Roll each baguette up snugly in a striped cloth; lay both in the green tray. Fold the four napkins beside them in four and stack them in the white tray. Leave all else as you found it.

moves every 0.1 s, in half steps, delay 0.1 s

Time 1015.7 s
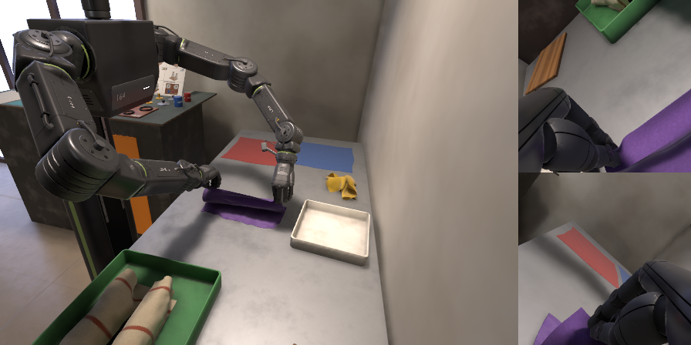C528 R462622454513591538531459586000t511537604i517541605m502539606r489539603l477540591e428554357 L518622436501600502523497597000t512463605i515456606m504457606r489461602l477460592e486543510

R511464548488500505500 L512462551495500501500
R512470554488500505500 L512468554496500502500
R512476558489500503500e569460559 L512476558496500502500
R513482561489500503500e566464565 L514482559495500501500
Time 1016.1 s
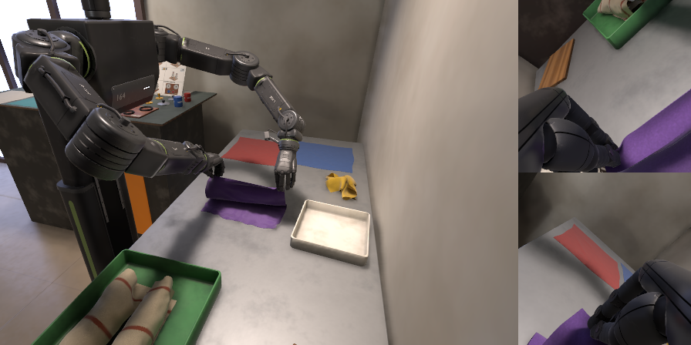C528 R464616461511594532532466589000t511537604i517541605m502539606r489538603l477540591e438547363 L520615444500600499523501597000t512463605i515456606m504457606r489461602l477460592e487540520

R513488561489500503500 L515490562495500501500
R513494561488500505500 L515496562495500501500
R515500562488500505500 L515502562494500503500
R515506562488500505500 L515508562492500502500
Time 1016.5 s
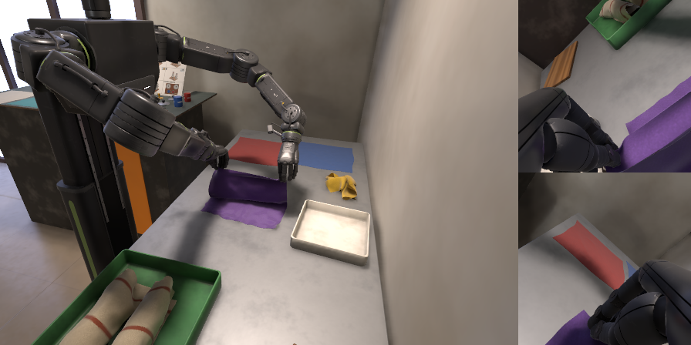C528 R466614471509596526533473591000t511537604i517541605m502539606r489539603l477540591e449541374 L522613453500600496522504597000t512463605i515456606m504457606r489461602l477460592e486539528

R514514559489500503500 L513516561492500502500
R512518558489500503500 L514520559492500502500
R511524555489500503500 L513526556492500502500
R512528554489502503500 L511530553492500502500
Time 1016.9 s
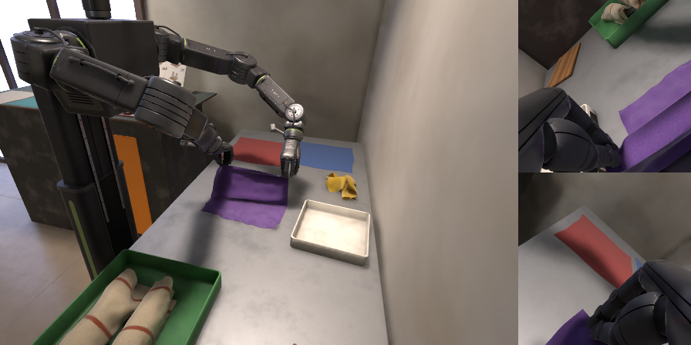C528 R469616481506598519533480592000t511537604i517541605m502539606r489538603l477540591e456539387 L525616463498600491522509597000t512463605i515456606m504457606r489461602l477460592e484542534

R510532550492502502500 L511534548493500500500
R510534546492500502500 L509536545493500500500
R507532539493500500500e504522556 L507532539493500500500
R505528531495500501500e501524542 L505528531495500501500
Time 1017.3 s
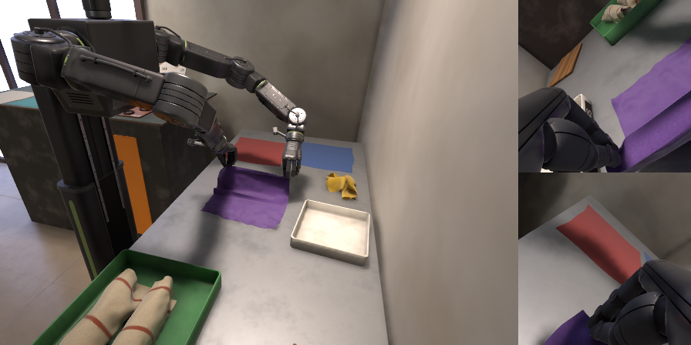C528 R471621490504599513534486593000t511537604i517541605m502539606r489538603l477540591e459539400 L527621472497599487522514597000t512463605i515456606m504457606r489461602l477460592e482547537

R503522523e496526526 L503520523495500501500
R501514514497500501500e497520517 L501514514
Re498512511 L500506507
R498502503
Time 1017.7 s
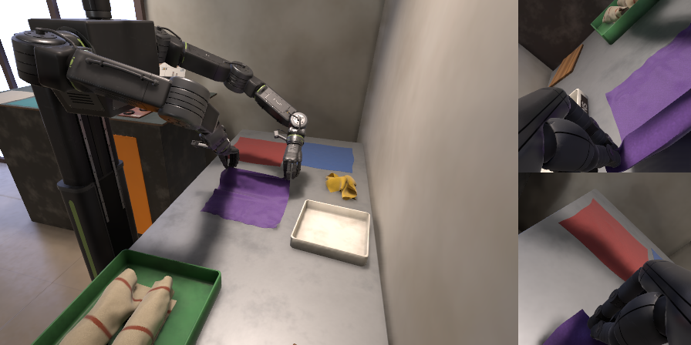C528 R473625494503599510534489594000t511537604i517541605m502539606r489538603l477540591e459543406 L528625477496598483522517596000t512463605i515456606m504457606r489461602l477460592e480551536

R497500501
hold
hold
R496498495 L496496495
R494496490503500499500 L494494490503500499500
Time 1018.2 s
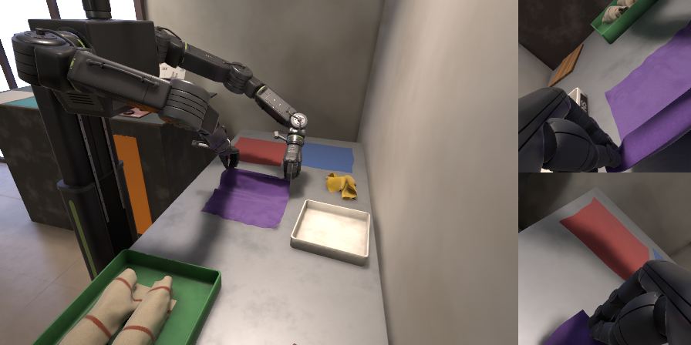C528 R473626495503599510534490594000t511537604i517541605m502539606r489538603l477540591e459543406 L528626477496598483522517596000t512463605i515456606m504457606r489461602l477460592e480552536

R492492482e492512470 L494490483504500498500
R492488474505500499500 L492488474505500499500
R488486465506500497500 L490484466506500497500
R487486460509500496500 L488484458508500498500
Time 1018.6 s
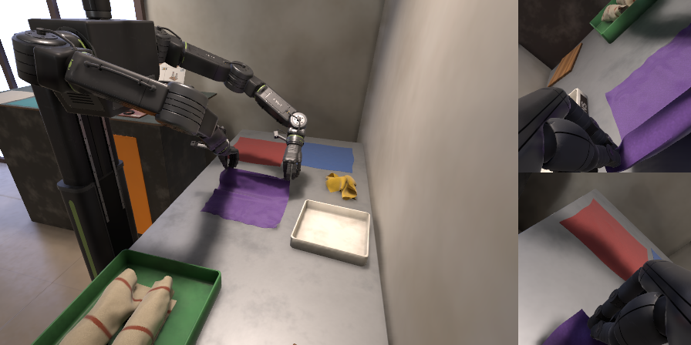C528 R472625493504599511534488593000t511537604i517541605m502539606r489538603l477540591e458545402 L528625475496599485522516596000t512463605i515456606m504457606r489461602l477460592e481550536

R484486453509500496500 L484484453508500498500
R484488449509500496500 L484484449508500498500
R483490446509500496500 L483488446509500496500
R481494445508500498500 L484490444509500496500
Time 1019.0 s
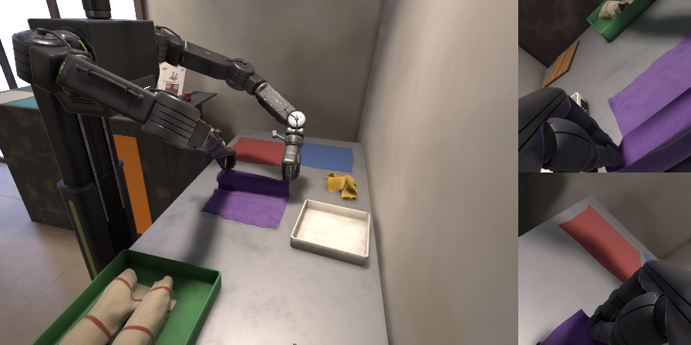C528 R470623486506599516533483593000t511537604i517541605m502539606r489538603l477540591e455548391 L526623468498599490522511597000t512463605i515456606m504457606r489461602l477460592e482548534

R481496445508500498500 L482494443508500498500
R481500445508500498500 L483498446508500498500
R483504446508500498500 L483502446508500498500
R483508446508500498500 L483504446508500498500
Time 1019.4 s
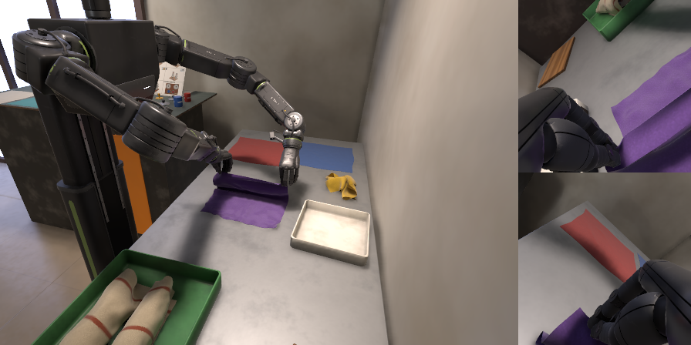C528 R468622477508597521533478592000t511537604i517541605m502539606r489539603l477540591e449550380 L524622459499600495523505597000t512463605i515456606m504457606r489461602l477460592e484546528

R483512446508500498500 L483508446508500498500
R483514446506500497500 L483512446509500496500
R484516449506500497500 L484514449511500497500
R483520450505500499500 L484518449509500496500
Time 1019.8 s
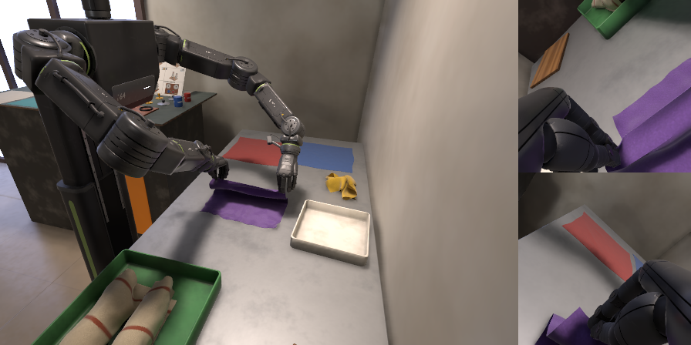C528 R466624468509596525533473591000t511537604i517541605m502539606r489538603l477540591e442553371 L521624450500600500523500597000t512463605i515456606m504457606r489461602l477460592e485545521

R485524451505500499500 L485520451508500498500
R485526451505500499500 L485524454508500498500
R487528455505500499500 L486526457508500498500
R487528460505500499500 L487528460508500498500
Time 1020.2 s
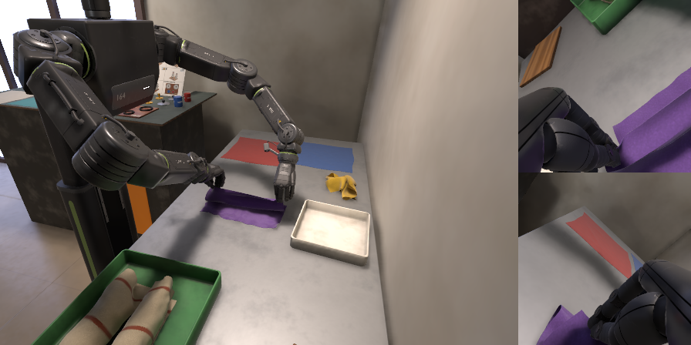C528 R463627460510595529532469590000t511537604i517541605m502539606r489538603l477540591e435555364 L519627442501600505523495597000t512463605i515456606m504457606r489461602l477460592e485546512

R487526467 L488524465506500497500
R490522473504500498500 L488522472
R492518482 L492516482504500498500
R495512488 L494510487
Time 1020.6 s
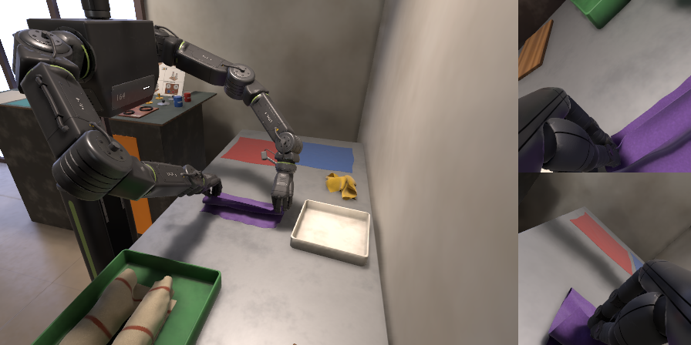C528 R462632453511594532532467589000t511537604i517541605m502539606r489539603l477540591e429558360 L517632435502600509523491597000t512463605i515456606m504457606r489461602l477460592e483549503

L497504494
R497502498
hold
R497500501
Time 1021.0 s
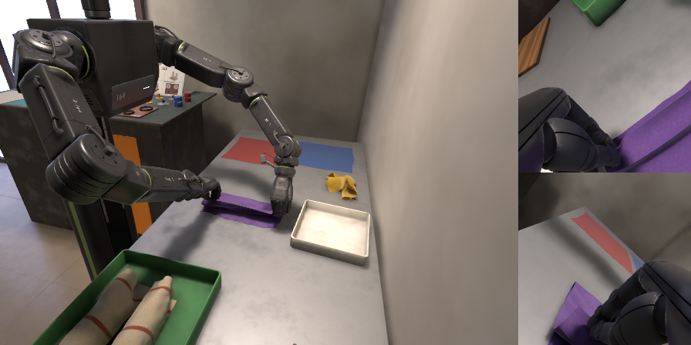C528 R461633452512594532532466588000t511537604i517541605m502539606r489538603l477540591e428559360 L517633434502599510523490597000t512463605i515456606m504457606r489461602l477460592e482550500

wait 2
R498500499503500499500 L497500501
R498502496 L497502498
R497504494506500497500 L496504495501500498500
R495506488509500496500 L494506490503500499500
R496508484515500495500 L492510486
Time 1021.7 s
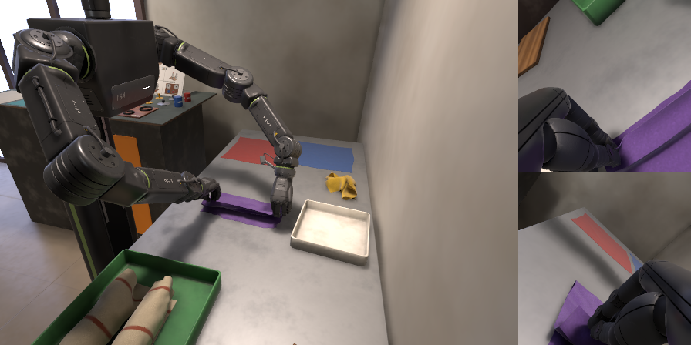C528 R461634451512593534531464588000t511537604i517541605m502539606r489538603l477540591e426559359 L517634433502599510523489597000t512463605i515456606m504457606r489461602l477460592e482551500

R494512478517498494500 L491512483504500498500
R494514475520498493500 L490514482504500498500
R492516474520498493500 L490514482505500499500
R493516473521500492500 L491516483
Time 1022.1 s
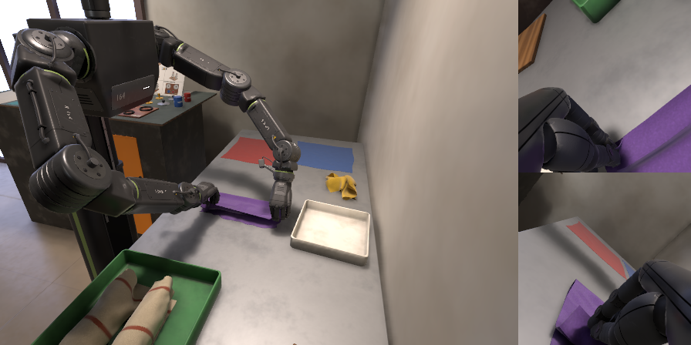C528 R461635448514589542529455584000t511537604i517541605m502539606r489538603l477540591e420563357 L516636430503599512523487597000t512463605i515456606m504457606r489461602l477460592e480552496

R494516475521500492500 L491516483503500499500
R494514478520500493500 L492512486503500499500
R494512483517500494500e471524506 L492510490i501516493
R496508486512500495500e478520506 L494506494
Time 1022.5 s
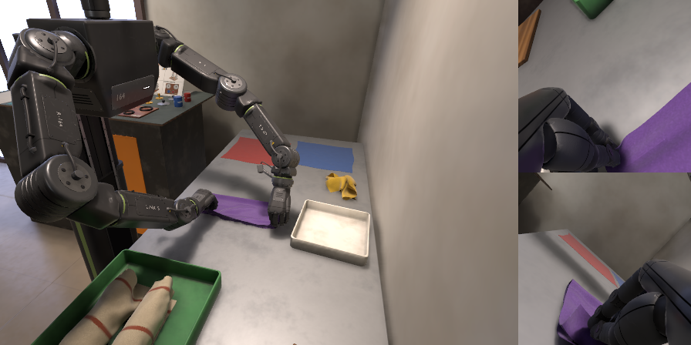C528 R460638444518583553527444578000t511537604i517541605m502539606r489538603l477540591e413567357 L515639427503599514523485596000t512463605i515456606m504457606r489461602l477460592e477555489

R496506491509500496500e484514504 L495504497501500498500
hold
hold
hold
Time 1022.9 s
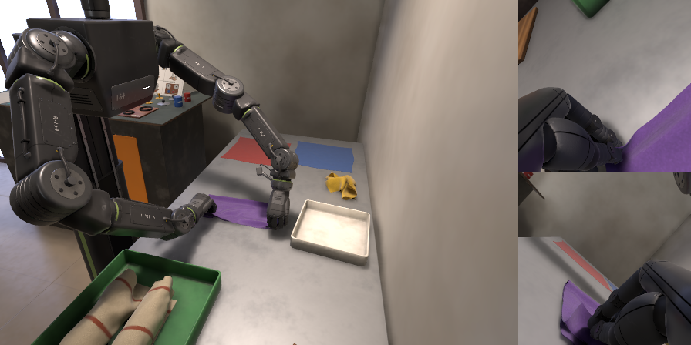C528 R460639442520579558526439575000t511537604i517541605m502539606r489538603l477540591e410570358 L514640426503599515522484596000t515462605i520456606m504457606r489461602l477460592e476556487

hold
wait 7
Rt503516492i499489495m502496497r500502500l499502501 Lt500481491i497512495m499505497r500498501l499498500
Rt502503497i500503500m501504498r499510501l498507501 Lt499497497i498502498m499497499r500492501l498491500
Rt501490500i501510500m500513499r500513501l499514501 Lt498512499i498491499m500489499r500487501l498483501
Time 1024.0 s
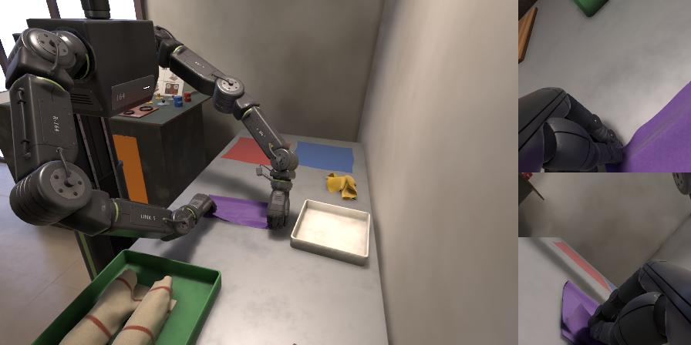C528 R460639442520579558526438574000t512537603i517542605m503540606r489540602l477541592e410570358 L514640426503599515522484596000t515462605i520456606m503457606r489460602l477459592e476556487

Rt501486502i501509500m501514500r500513500l500514500 Lt498515500i499488500m500488500r500486500l500485500
Rt500485502i500509500m501513500l501509499 Lt499516500i499488499m500490500l501492499
Rt500493501m501505500r500504499l501504499 Lt499508500i499495500m500496500r500495499l501497499
Rt500498500m500501500 Lt500502500m500499500
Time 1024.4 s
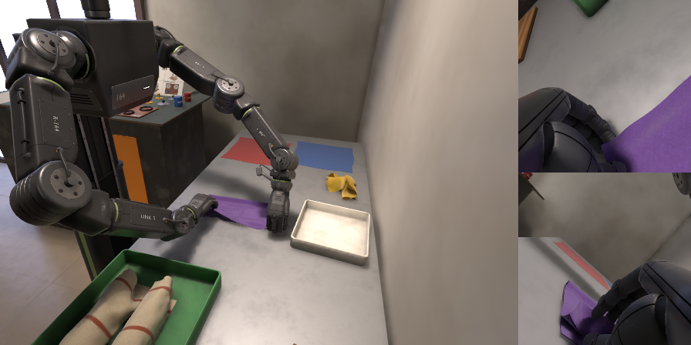C528 R460639442520579558526438574018t513524604i518553606m504555605r489554603l476556592e410570358 L514640426503599515522484596020t513477604i518444605m503444605r489445602l476443592e476556487

hold
Rt500501500
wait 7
Rt500499500i500501500m500501500r500501500l500501500 L497498501t500502500i500498500m500498500r500498500l500498500
R498498499 L497496501
R496498495498500499500 L495494497
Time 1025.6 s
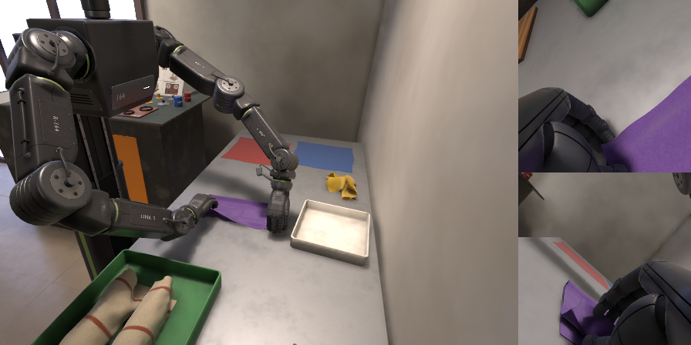C528 R460639442520579558526438574018t513524604i517555606m503555605r489555602l477557591e410570358 L515640426503599515522484596021t513477604i517444605m503444605r489444602l477442592e475556487

R496496491497500501500 L496494495497500501500
R495496488 L495492492
R495496485496500502500 L493492491497500501500
R494494483495502501500 L493488491496498500500
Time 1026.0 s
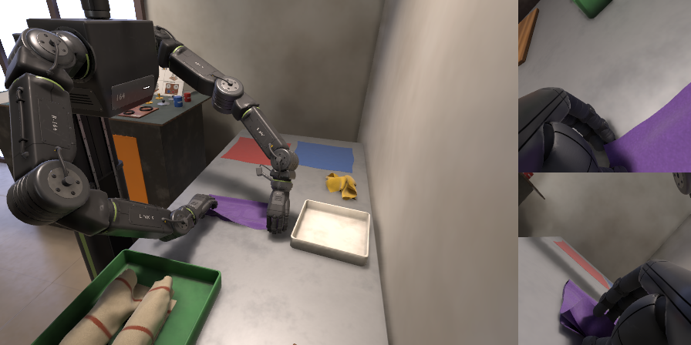C528 R459639440520579558526439575020t513523604i517556606m503556605r489556602l477557591e410569357 L514640425503599515523485596024t513479604i517442605m503442605r489442602l477441592e475556486

R492488482492506502500 L492482493493494500500
R493480484491510504500 L493476496493490500500
R493472484487514506500 L493470500490486501500
R494466487484520507500 L491464507487482502500
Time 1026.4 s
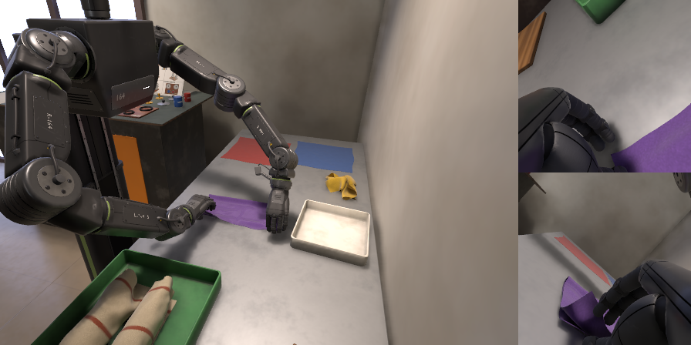C528 R458637437520582554529442577020t513523604i517556606m503556605r489556602l477557591e408566354 L514637423503599512520488597024t513479604i517442605m503442605r489442602l477441592e477554489

R494460490483526509500 L491458511486476501500
R496458491482530510500 L491454520486472501500
R499458490482532510500 L487456530487470502500
R501462487482534510500 L486460540489468503500
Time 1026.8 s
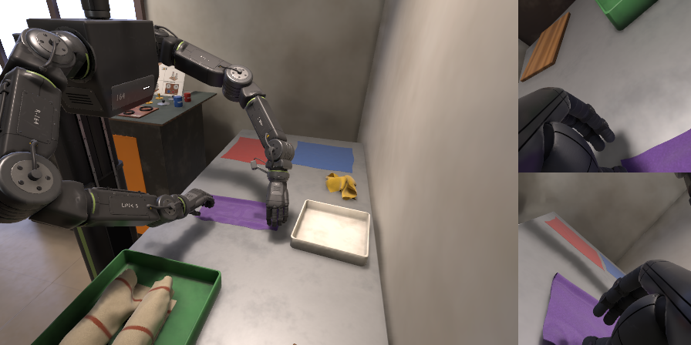C528 R458631434522587543542451577020t513523604i517556606m503556605r489556602l477557591e403562349 L513631424502600505507495600024t513479604i517442605m503442605r489442602l477441592e483548499

R506468485484534511500 L484466551490468501500
R507474483487536513500 L481470561493466500500
R510480483488536512500 L478474568493468500500
R509484484492532509500 L481480563495472501500
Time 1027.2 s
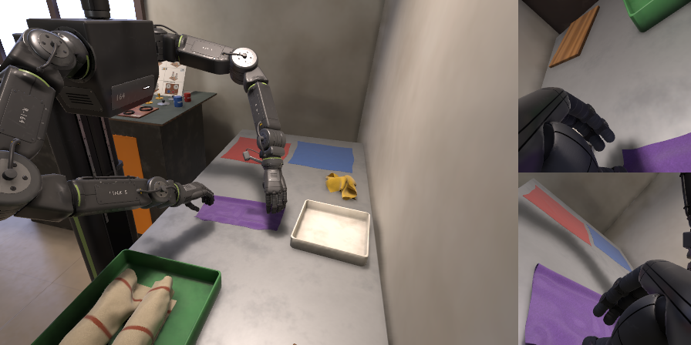C528 R459626431523593530560462571020t513523604i517556606m503556605r489556602l477557591e397561347 L511625431502600499489501599024t513479604i517442605m503442605r489442602l477441592e488534508

R508486486493526508500 L486484555496476502500e501430494
R506488490494520506500 L490488545499480502500e498460511
R508490491494520506500 L493490543500480500500e503486539
R510490492494524506500 L490488552500478500500e502488555
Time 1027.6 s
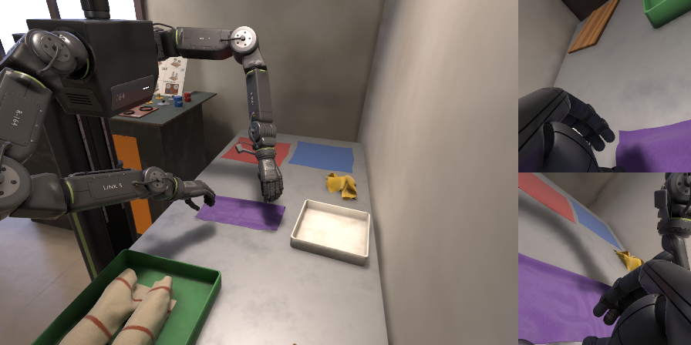C528 R460624428522595522572469561020t513523604i517556606m503556605r489556602l477557591e393563348 L508622440501600496474504596024t513479604i517442605m503442605r489442602l477441592e489520507

R512488488492530509500 L486484564498472499500e501486570
R511484486491532511500 L481480572498468499500e499486573
R512484484489534510500 L481480572498466499500e495486576
R512484484490532508500 L485482565498470499500
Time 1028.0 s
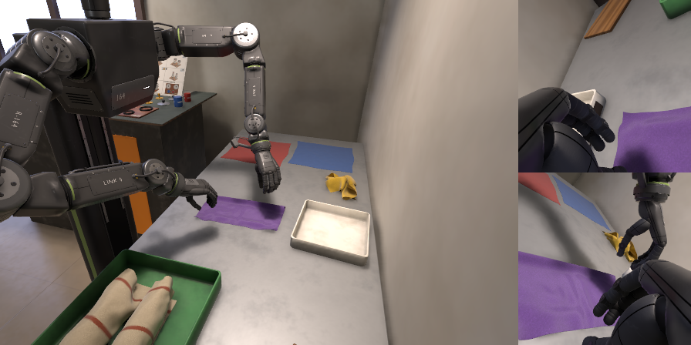C528 R462622426520597515583475550020t513523604i517556606m503556605r489556602l477557591e392564349 L506620450502600495460505591024t513479604i517442605m503442605r489442602l477441592e489518518

R511488486493528508500 L486486555498474499500
R508490491494520506500 L489488542497482501500e492502549
R504494493495514504500 L492492530497486501500e494504538
R502496497496508502500 L494494518e495504527
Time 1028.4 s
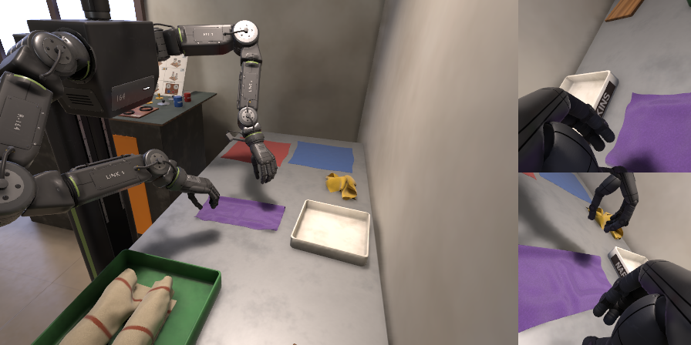C528 R464620423517598508591481537020t513523604i517556606m503556605r489556602l477557591e393567350 L504618459504600495446507584024t513479604i517442605m503442605r489442602l477441592e488517528

L497498510500496500500e498504511
Le500500504
hold
hold
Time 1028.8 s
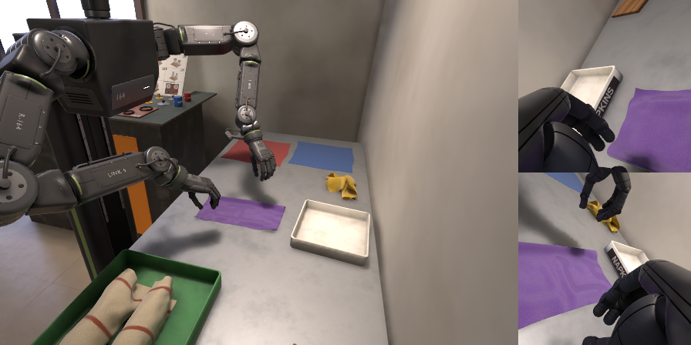C528 R465620423516598506592483534020t513523604i517556606m503556605r489556602l477557591e394567351 L504617461504600494443507582024t513479604i517442605m503442605r489442602l477441592e487518532

hold
L497498501
hold
L495498501 B501500500
L492498502 B503500500
L486500504 B506500500
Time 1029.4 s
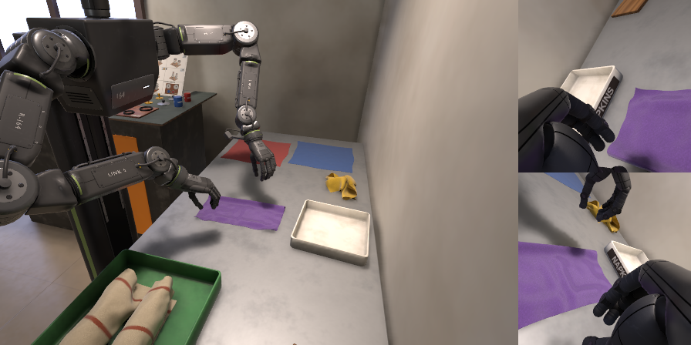C528 R465620423516598506592483534020t513523604i517556606m503556605r489556602l477557591e394567351 L504617461504600494443507582024t513479604i517442605m503442605r489442602l477441592e487518532

L481500505 B509500500
L474500508 B511500499
L469500510 B512500499
L463498511 B514500500
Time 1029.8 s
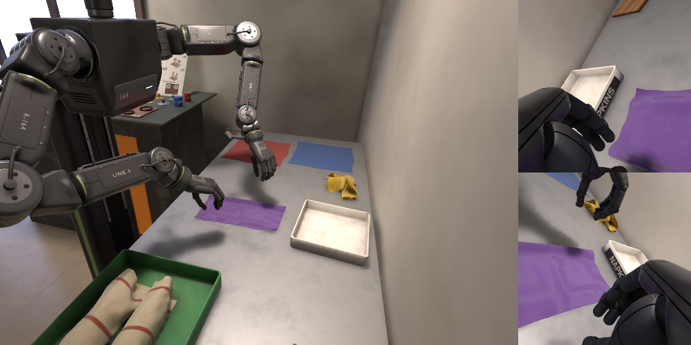C528 R468620422516598506592483534020t513523604i517556606m503556605r489556602l477557591e397567350 L504617461504600494443507582024t513479604i517442605m503442605r489442602l477441592e490518532

L461498512 B515500500
L461500512 B515500499
L462500510 B515500499
L463500511 B514500500
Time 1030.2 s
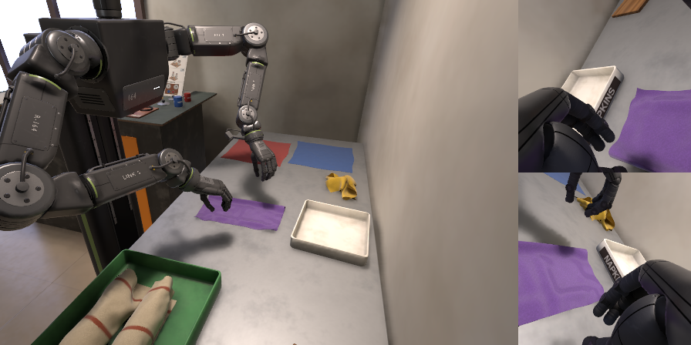C528 R474620420516598506592483534020t513523604i517556606m503556605r489556602l477557591e403567348 L505617461504600494443507582024t513479604i517442605m503442605r489442602l477441592e496519533

L464498509 B512500500
L469498510 B511500500
L472498509 B509500500
L480500507e501496498 B506500500
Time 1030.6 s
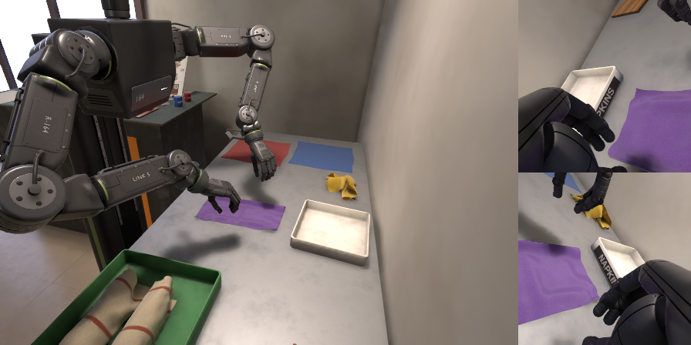C528 R480620418516598506592483534020t513523604i517556606m503556605r489556602l477557591e408567347 L504617461504600494443507582024t513479604i517442605m503442605r489442602l477441592e501520533

L486500504e501498498 B504500500
L492498502
hold
hold
